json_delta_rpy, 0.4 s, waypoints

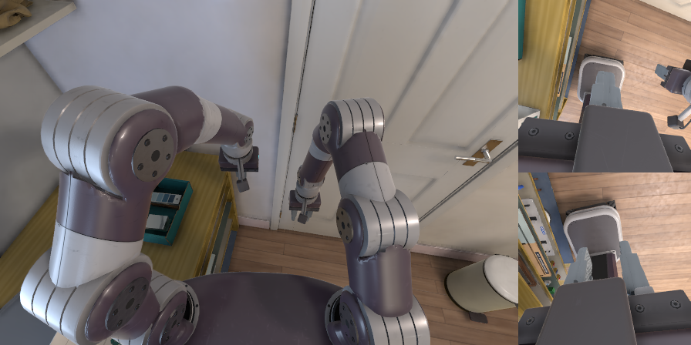R 395 -127 124, -7 0 -100, -1 -100 0, 38. L 411 66 335, 18 0 -98, 1 -100 0, 0. Base. Head 2 54. Camera 15 3 891, 59 2 -81, 4 -100 0

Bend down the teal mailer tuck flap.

{"right": {"position": {"x": -0.1, "y": 0.2, "z": 0.0}}, "left": {"position": {"x": 0.0, "y": -0.2, "z": 0.0}}, "base": {"forward": 39.6, "left": -33.6, "turn_left": 10.0}}
